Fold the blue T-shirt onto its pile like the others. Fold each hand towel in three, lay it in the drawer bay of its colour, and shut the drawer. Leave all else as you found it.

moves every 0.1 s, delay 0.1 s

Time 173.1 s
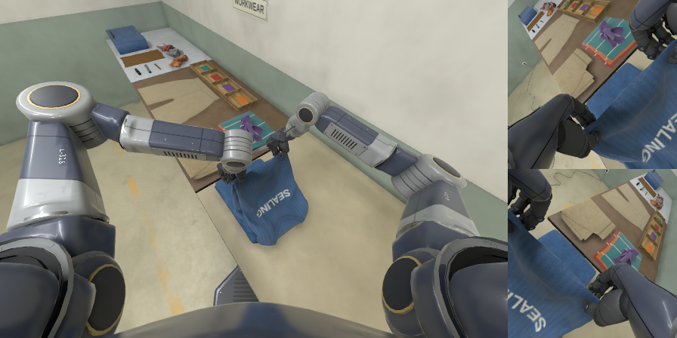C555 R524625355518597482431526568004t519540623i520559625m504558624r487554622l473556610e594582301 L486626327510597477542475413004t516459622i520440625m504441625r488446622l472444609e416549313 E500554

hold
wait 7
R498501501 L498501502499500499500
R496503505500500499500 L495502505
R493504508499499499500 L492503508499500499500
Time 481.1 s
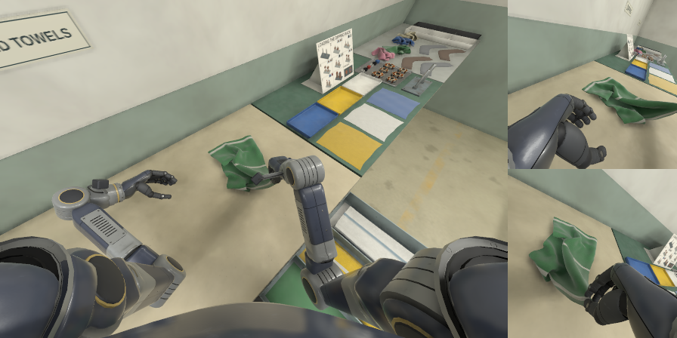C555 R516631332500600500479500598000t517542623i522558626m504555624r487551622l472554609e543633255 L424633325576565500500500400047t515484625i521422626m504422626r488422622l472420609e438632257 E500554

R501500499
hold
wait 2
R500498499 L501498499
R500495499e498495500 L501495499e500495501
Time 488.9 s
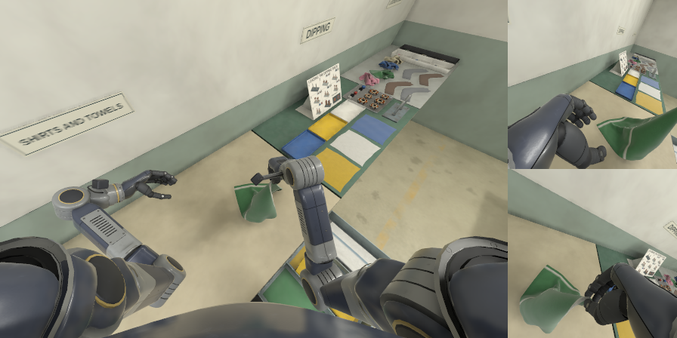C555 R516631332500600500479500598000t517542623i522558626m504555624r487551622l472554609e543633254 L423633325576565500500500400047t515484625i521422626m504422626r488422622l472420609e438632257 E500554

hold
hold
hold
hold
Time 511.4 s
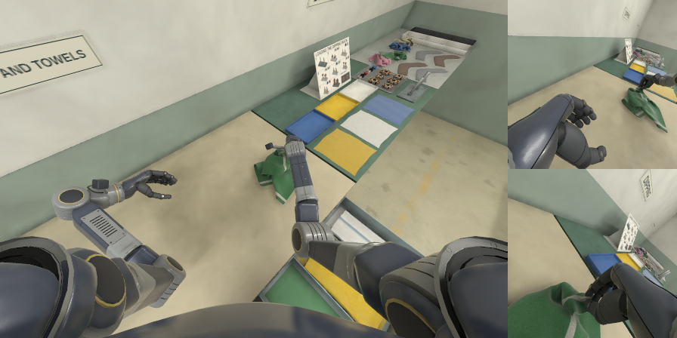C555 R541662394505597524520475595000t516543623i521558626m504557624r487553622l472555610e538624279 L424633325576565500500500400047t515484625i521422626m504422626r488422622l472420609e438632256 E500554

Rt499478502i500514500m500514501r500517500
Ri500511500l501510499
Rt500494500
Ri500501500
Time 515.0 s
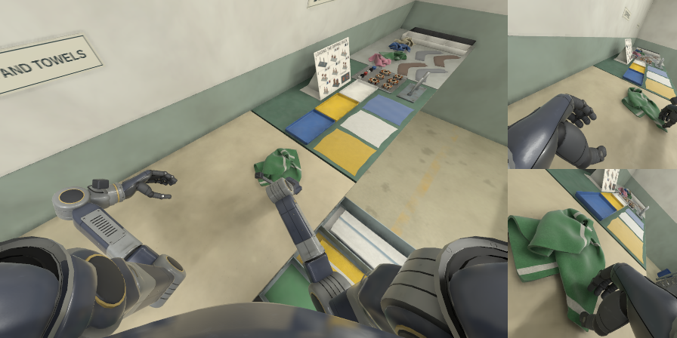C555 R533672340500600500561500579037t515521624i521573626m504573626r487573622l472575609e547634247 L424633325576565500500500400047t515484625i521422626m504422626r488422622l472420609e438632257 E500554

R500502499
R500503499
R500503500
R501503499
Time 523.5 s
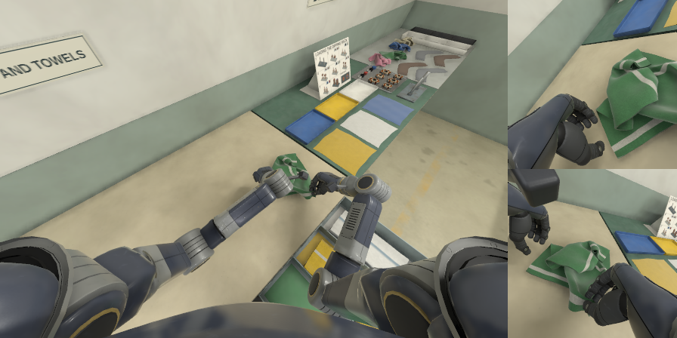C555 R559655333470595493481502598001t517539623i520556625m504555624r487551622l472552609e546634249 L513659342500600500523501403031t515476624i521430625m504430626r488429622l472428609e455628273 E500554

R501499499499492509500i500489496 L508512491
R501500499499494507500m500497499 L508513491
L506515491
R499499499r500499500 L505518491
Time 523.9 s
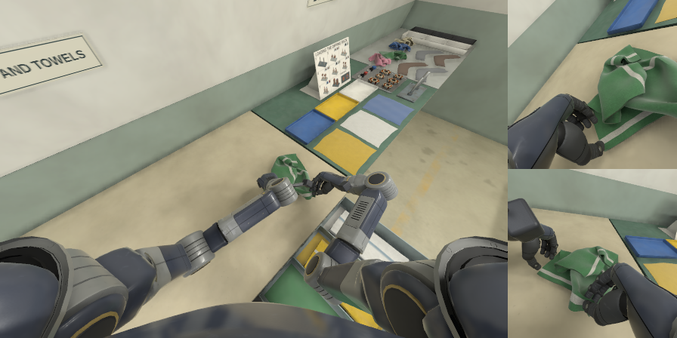C555 R560655333459591488471500596001t518539624i521556625m504555624r487551622l472552609e545632258 L517665339500600500523500403031t515476624i521430625m504430626r488429622l472428609e456628271 E500554

L503520493
L501518497
L498511507
L495504515
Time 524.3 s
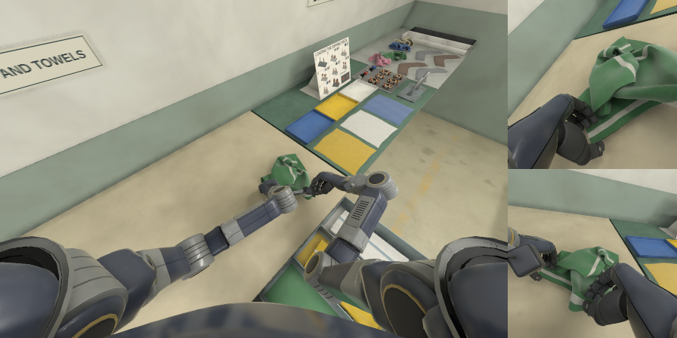C555 R559655333460591488471500596001t518539624i521556625m504555624r487550622l472552609e545632258 L518673337500600500523500403031t515476624i521430625m504430626r488429622l472428609e456629270 E500554

L494500515
L495500510
L497499505
L499499501500500500500
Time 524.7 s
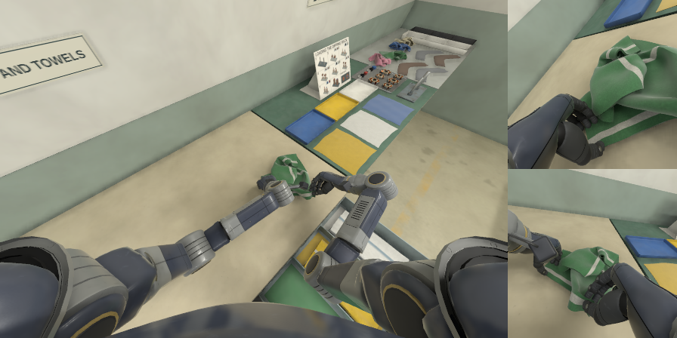C555 R559655333460591488471500596001t518539624i521556625m504555624r487550622l472552609e545632258 L516674343500600500523500403031t515476624i521431625m504430626r488429622l472428609e456628272 E500554

hold
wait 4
L500498499
hold
hold
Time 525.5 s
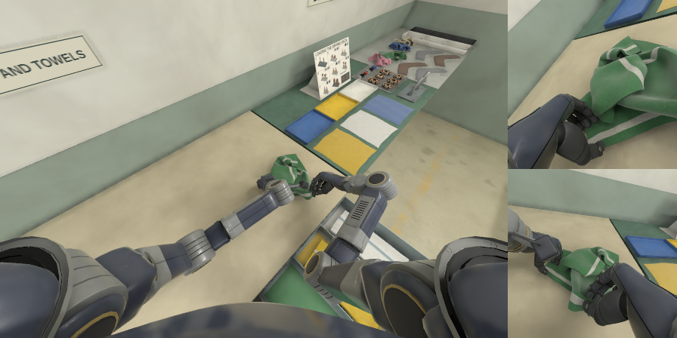C555 R559655333460591488471500596001t518539624i521556625m504555624r487550622l472552609e545632258 L517673343500600500523500403031t515476624i521431625m504430626r488429622l472428609e457628272 E500554

hold
L498500501
L498500503
hold
L499500500500501500500
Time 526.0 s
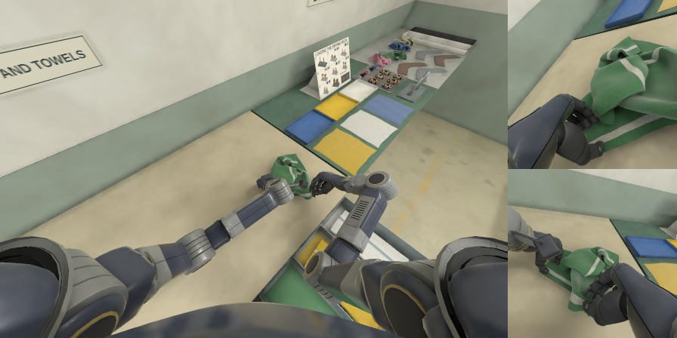C555 R559655333460591488471500596001t518539624i521556625m504555624r487550622l472552609e545632258 L516673344500600500523500403031t515476624i521431625m504430626r488429622l472428609e457627273 E500554

hold
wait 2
L499500499
L499502500
L499503500
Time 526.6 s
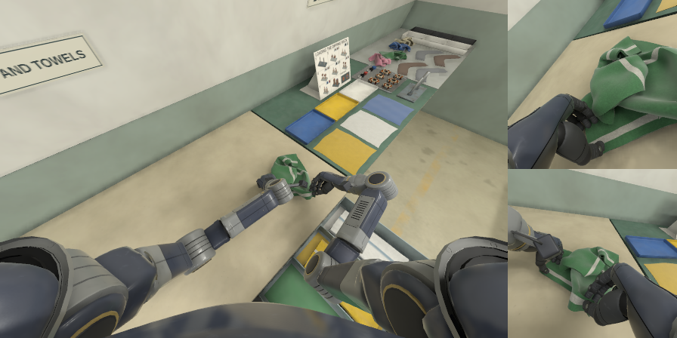C555 R559655333460591488471500596001t518539624i521556625m504555624r487550622l472552609e545632258 L516674344500600500522500402031t515476624i521431625m504430626r488429622l472428609e457628273 E500554

L499503499
Lm500499500
L499503499i500499500
hold
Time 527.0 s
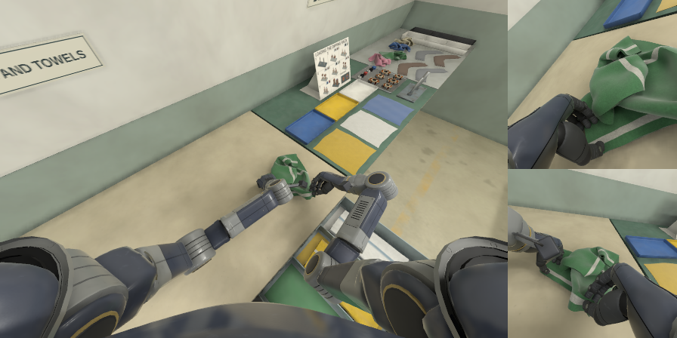C555 R559655333460591488471500596001t518539624i521556625m504555624r487550622l472552609e545632258 L516674345500600500522500402031t515477624i521431625m504431625r488429622l472428609e457628273 E500554

hold
Lt500495500i500503500m500503500r500505500l500504500
L499503498i500504500m500504500r500506500l500505500
Lt500495500i500504500m500504500r500506500l500505500
Lt500495500i500504500m500504500r500504500l500504500
Lt501496499i500501500m500500501r500504500l500504500
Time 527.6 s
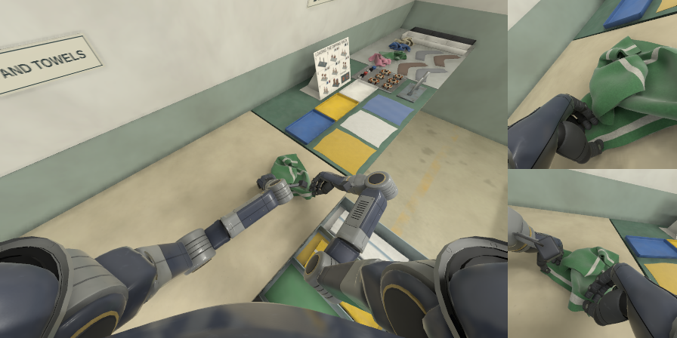C555 R559655333460591488471500596001t518539624i521556625m504555624r487550622l472552609e545632258 L517674345500600500522500402024t514473625i521434625m504434625r488435622l472432609e457627273 E500554

Lt501489497i500505499m500502500r500504500l500504500
Lt502483495i500509498m500504499l500504500
Lt502484495i500509497
Lm500503499r500502500
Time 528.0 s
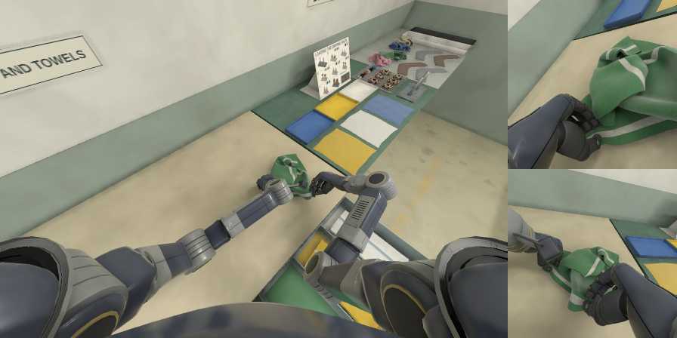C555 R559655333460591488471500596001t518539624i521556625m504555624r487550622l472552609e545632258 L517674345500600500522501402008t516462622i521440624m504438624r488440622l472438609e457627273 E500554

L499502498t500494498i499504499m500503500r500502500l500502500
Lt500496499m500502500
Lt500497500i500503500
Lt500496499i500504499m500502500r500502500l501501500
L499503498t501491497i500507498m500504499l501502500
Lt501490496
Li500507498r500501500
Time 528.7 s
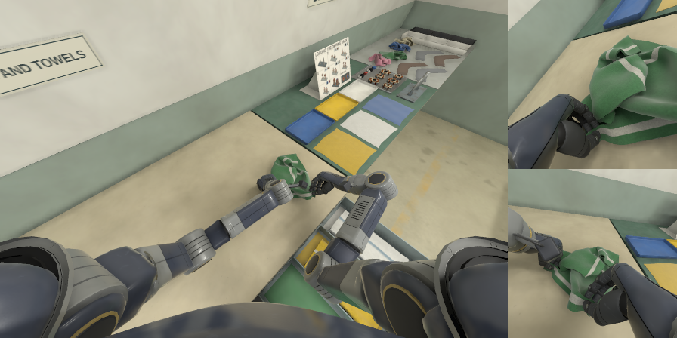C555 R559655333460591488471500596001t518539624i521556625m504555624r487550622l472552609e545632258 L517675345500600501522501402002t516458622i521442624m504440624r488444622l473442609e457627273 E500554

hold
L499504498
Lt501490496i499508497m500504499r500501500
Ll500501500
L499503498
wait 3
R499499499501501498500 L499499497
R499499499502502495500 L499493496
R499499498502503492500 L499485496499500500500t501489496
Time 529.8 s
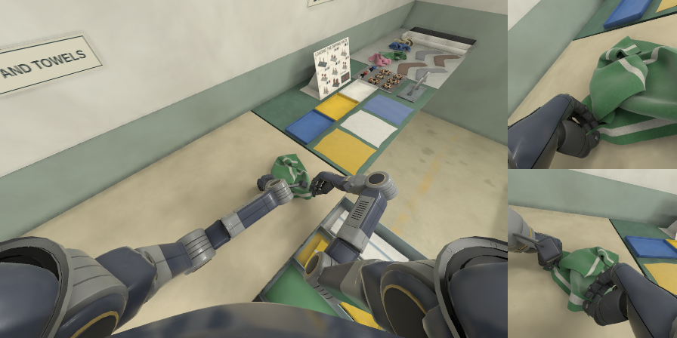C555 R559655333461591489471500596001t518539624i521556625m504555624r487550622l472552609e545633258 L517674344500600500522500402002t516458622i520442624m504441625r488445622l473443609e457627273 E500554

R499498498503504490500 L498478496499501500500
R499498498503505489500 L495477494500504500500
R498498498502506490500 L491478492500506500500m501504498r500501500
R499498499502506491500 L488480490500507500500
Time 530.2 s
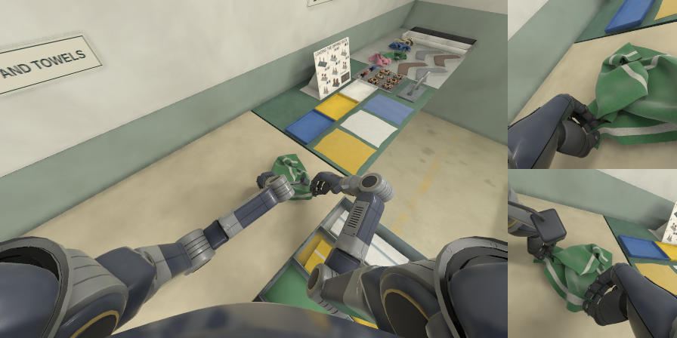C555 R560655333474596494477500597001t518539624i521556625m504555624r487550622l472552609e546633250 L516666343500600500519500402002t516458622i520442625m504441625r488445622l473443609e456628272 E500554

R500499499502505491500 L485483489500507500500
R500499499502504492500 L483486489500507500500
R499499499502504493500 L483488489500506500500
R499499499501504494500 L485491491500504500500
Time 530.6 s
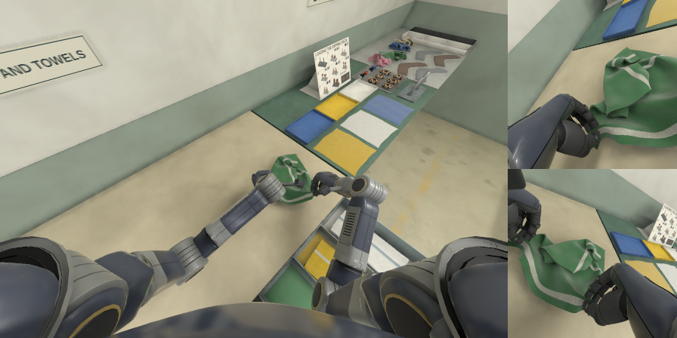C555 R561655333486599498485500599001t518539624i521556625m504555625r487550622l472552609e547634243 L510659338500600500509500400002t516458622i520441625m504441625r488446622l473443609e451630267 E500554

R500499498501503496500 L489495493500503500500
R500499499501501498500 L494498496
hold
R500499499
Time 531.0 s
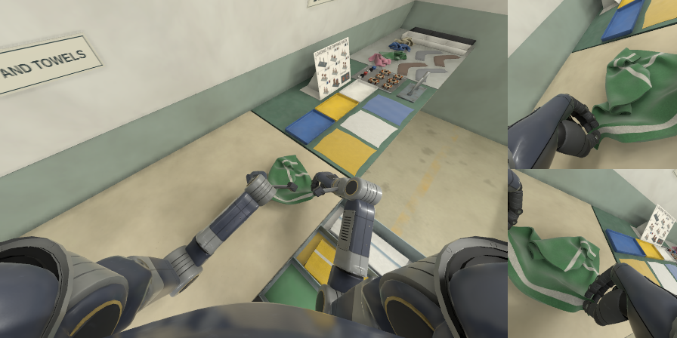C555 R561654333493600500489499599001t518539624i521556625m504555625r487550622l472552609e548634240 L505656336500600500504500400002t516458622i520441625m504441625r488446622l473443609e448632262 E500554

hold
hold
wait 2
R500500498
hold
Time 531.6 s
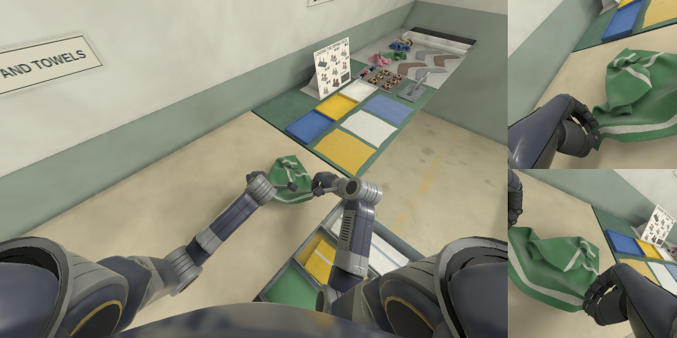C555 R561654333493600500489499599001t518539624i521556625m504555625r487550622l472552609e548634240 L505656336500600500504500400002t516458622i520441625m504441625r488446622l473443609e448632262 E500554

hold
hold
R499498499 L499498499
R499494499e499495502 L499494499e500495501
R499488500e499488502 L499488499e499488501
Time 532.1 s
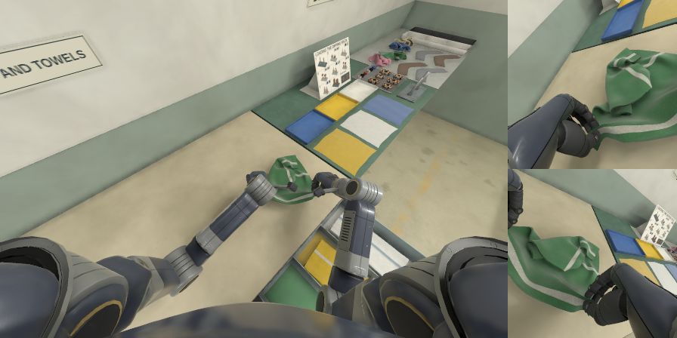C555 R561654333493600500489499599001t518539624i521556625m504555625r487550622l472552609e548634240 L505656336500600500504500400002t516458622i520441625m504441625r488446622l473443609e448632262 E500554

R500482499e500482502 L500482499e500482500
R499478499e499480502 L499478499e501480501
R499473499e498480505 L499474499e501479503
R499475499e499480504 L500476499e501479502
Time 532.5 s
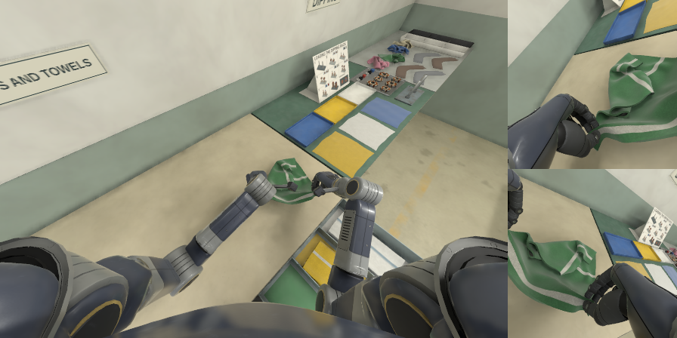C555 R561654333493600500489499599001t518539624i521556625m504555625r487550622l472552609e548634240 L505655336500600500504500400002t516458622i520441625m504441625r488446622l473443609e448632262 E500554

R499480499e500480501 L500479499e500480501
R500481499e500480501 L499480499e500480500
R500479499e500480502 L499479499e500480500
R499479499e500480502 L500479499e500480501
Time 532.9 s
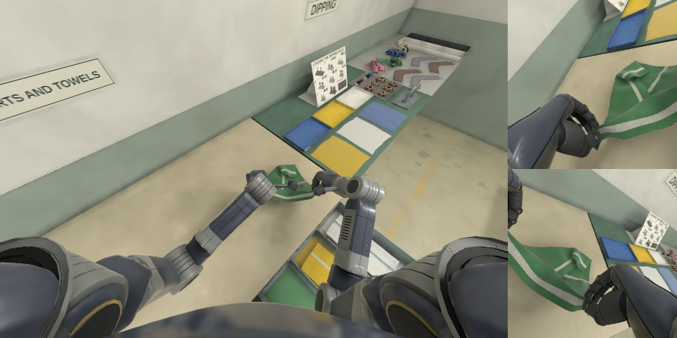C555 R561653333493600500489499599001t518539624i521556625m504555625r487550622l472552609e548634241 L505654336500600500504500400002t516458622i520441625m504441625r488446622l473443609e448632263 E500554

R500481499e500480501 L500481499e500480501
R499480499e500480501 L499481499e500480500
R499480498e500480501 L499480499e500480500
R500480498e500480501 L499479499e500480500
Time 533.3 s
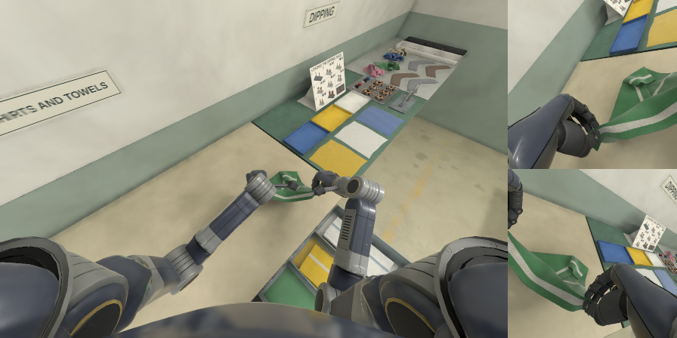C555 R561653333493600500489499599001t518539624i521556625m504555625r487550622l472552609e548634241 L505654336500600500504500400002t516458622i520441625m504441625r488446622l473443609e448632263 E500554

R500479499e500480502 L499479499e500480501
R499479499e499480502 L500480499e500480500
R499480499e500480501 L500480499e500480500
R499481499e500480501 L499480499e500480500
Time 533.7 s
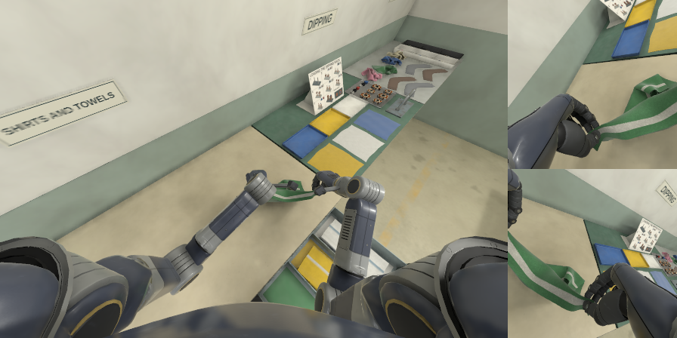C555 R561652333493600500489499599001t518539624i521556625m504555625r487550622l472552609e548634241 L505654336500600500504500400002t516458622i520441625m504441625r488446622l473443609e448632263 E500554

R501482499e500480500 L499482499e500480499
R499486499e501480498 L499486499e499481498
R499492498e501487498 L500492498e499488499
hold
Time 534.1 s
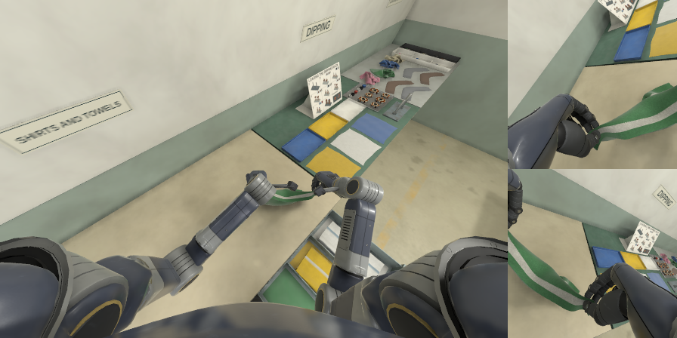C555 R561654333493600500489499599001t518539624i521556625m504555625r487550622l472552609e548634240 L505655336500600500504500400002t516458622i520441625m504441625r488446622l473443609e448632262 E500554

hold
hold
hold
L499499499
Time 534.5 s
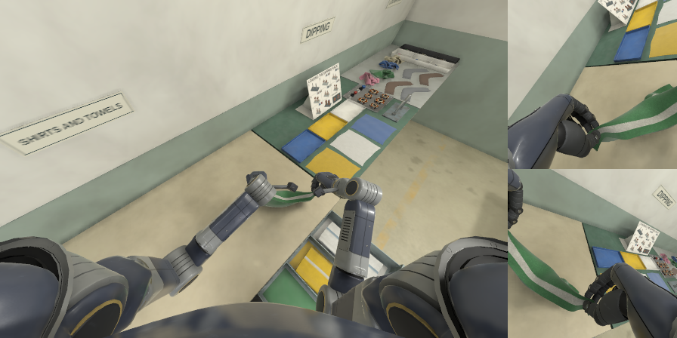C555 R561654333493600500489499599001t518539624i521556625m504555625r487550622l472552609e548634240 L505656335500600500504500400002t516458622i520441625m504441625r488446622l473443609e448632262 E500554

L499499499
hold
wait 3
R497493500 L495492499501501500500
R495485500501501499500 L490485498501502500500
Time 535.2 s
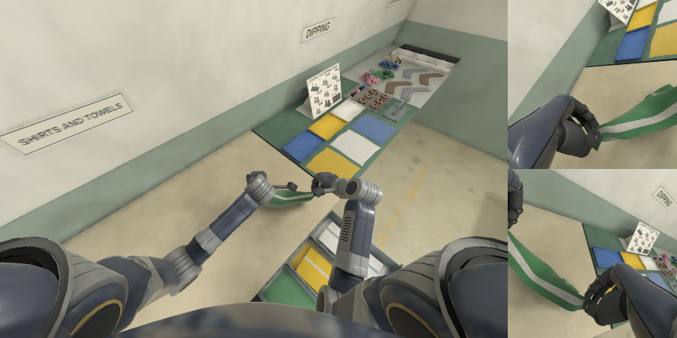C555 R561654333493600500489499599001t518539624i521556625m504555625r487550622l472552609e548634240 L505656336500600500504500400002t516458622i520441625m504441625r488446622l473443609e448632262 E500554

R490478500502502497500 L485477498502503500500
R486473500503502497500m500496498 L481470499503505500500
R484471500503502497500 L478468498503505500500
R484471500503502498500 L478469497503504500500
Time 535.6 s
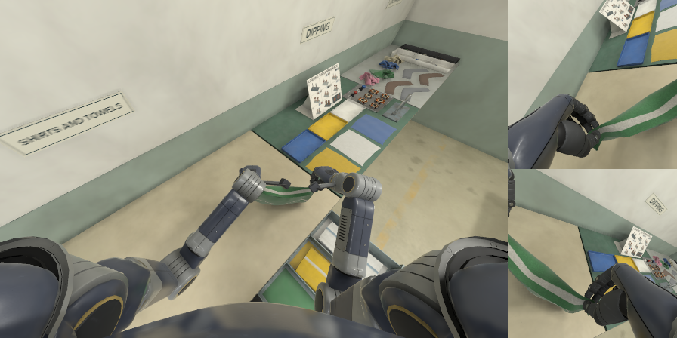C555 R556644334496600504491496600001t517539624i521556625m504555625r487550622l472552609e548634242 L498645336500600503498503400002t516458622i520441625m504441625r488446622l473443609e447632260 E500554

R483471500503501498500 L478469497503504500500
R483470500503501498500 L479469498503503500500
R483470499504501499500 L479469497504502500500
R482470498504501500500 L478470496504500500500
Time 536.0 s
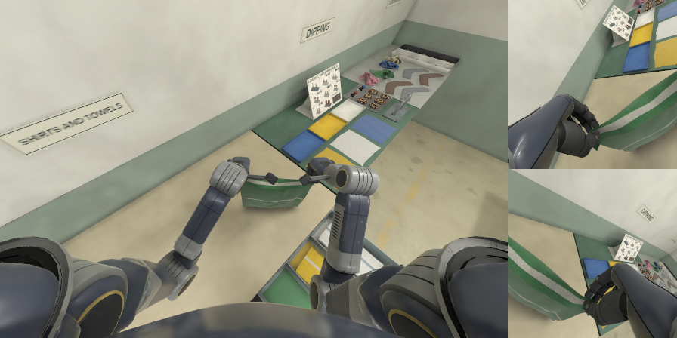C555 R549631334500600509494491599001t517540623i521556626m504555625r487550622l472552609e546634247 L488631335500600508493508401002t516458622i520441625m504441625r488446622l473443609e446632260 E500554

R481469497504500500500 L479470496504499500500
R480469496505500500500 L479470496505500500500
R480471496505501500500 L478469496505500500500
R479472495505501501500 L478469495505499500500
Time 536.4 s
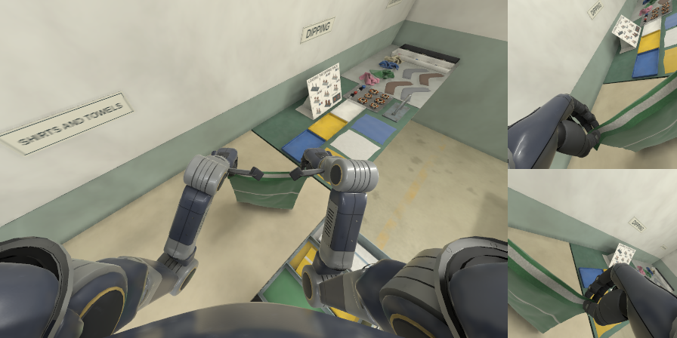C555 R541618334500599516494484599001t517540623i521556626m504555625r487550622l472552609e542633253 L479618334501599516493516401002t516458622i520441625m504441625r488446622l473443609e445632262 E500554

R479472495505500501500 L478470495505499500500
R479472495504500500500 L479472496504500500500
R483477496503500500500 L484477497503500500500
R487483497503500500500 L488483498502500500500i500509497
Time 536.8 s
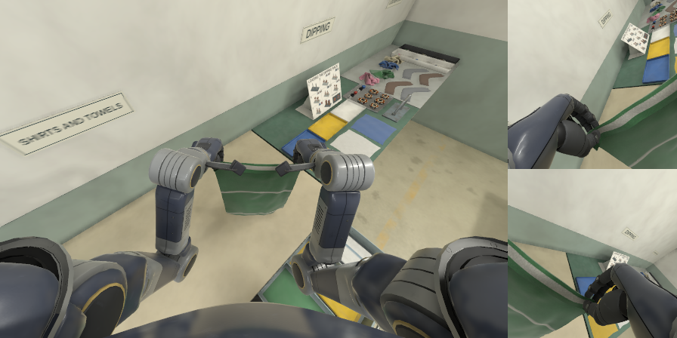C555 R532606332499597523495477597001t517540623i521556626m504555625r487550622l472552609e537631261 L470605333501597522494522403002t516458622i520441625m504441625r488446622l473443609e445630269 E500554

R494491497 L494491498
R499497498 L499497498501500500500
hold
hold
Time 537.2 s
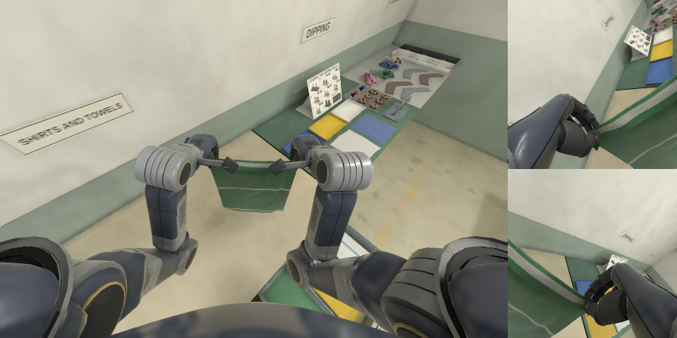C555 R529603332499597524495476597001t517540623i521556626m504556625r487550622l472552609e534629264 L467602332501597524494524403002t516458622i521441625m504441625r488446622l473443609e445629272 E500554

hold
hold
hold
hold
